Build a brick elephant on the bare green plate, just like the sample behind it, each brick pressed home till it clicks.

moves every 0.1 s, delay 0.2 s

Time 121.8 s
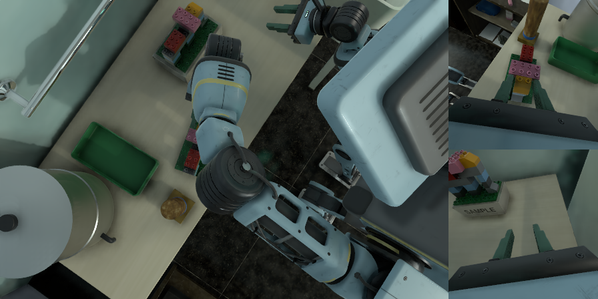C585 R529736360426559531538499592041e615753307 L483730284476571434406499533041e501657251

L500490500
L502483500
L504477501499500500539
L508472502e506480498
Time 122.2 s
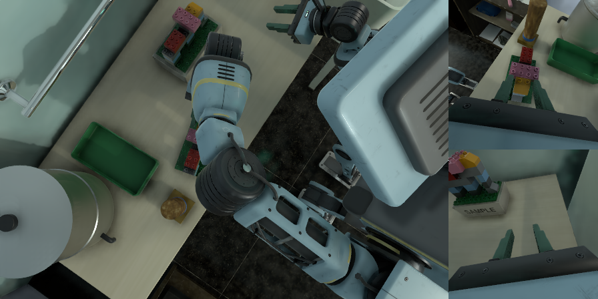C585 R529736360426559531538499592041e615753307 L484726284476572434406500533041e501654250

L512467503e511472501
L515467503e512472500
L515469503500500500500
L513474503
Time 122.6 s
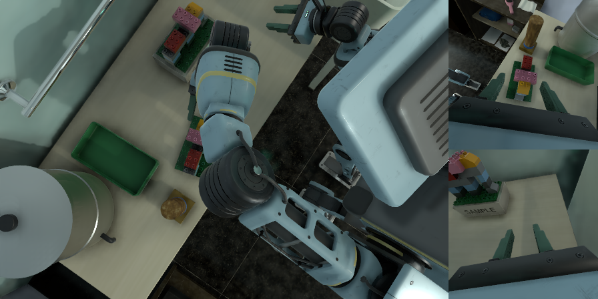C585 R529736360426559531538499592041e615753307 L488712285476571434406500533080e504644250

L510480502
L508487501
L505492501
L502496501
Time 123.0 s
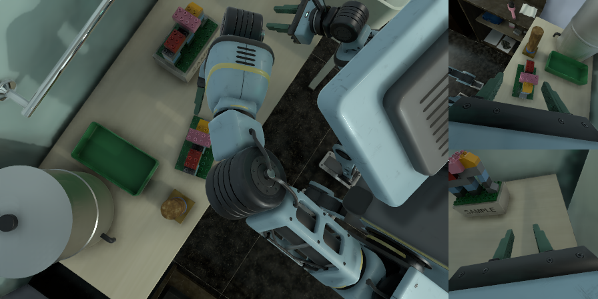C585 R529736360426559531538499592041e615753307 L493703286476571434406500533080e507638250

hold
hold
hold
hold
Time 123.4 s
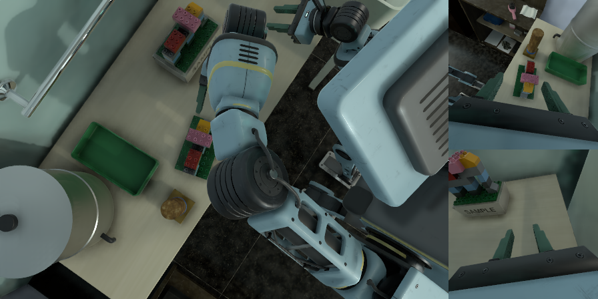C585 R529736360426559531538499592041e615753307 L493702287476571434406500533080e507638250

hold
hold
hold
hold
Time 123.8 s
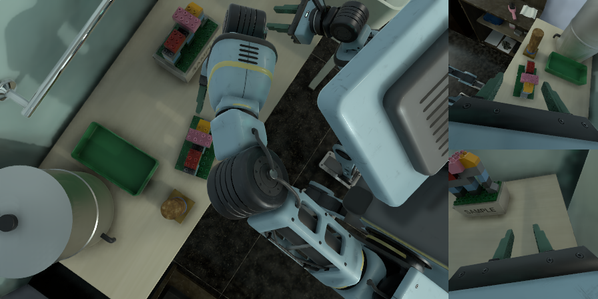C585 R529736360426559531538499592041e615753307 L493702287476571434406500533080e507638250

hold
hold
hold
hold
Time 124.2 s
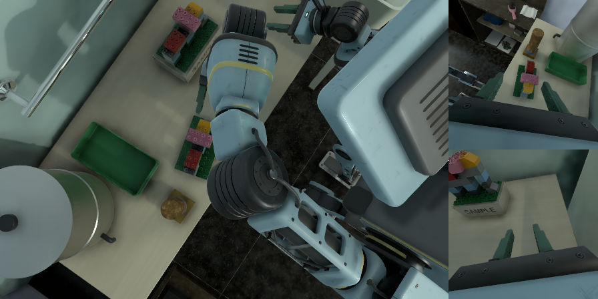C585 R529736360426559531538499592041e615753307 L493702287476571434406500533080e507638250

done
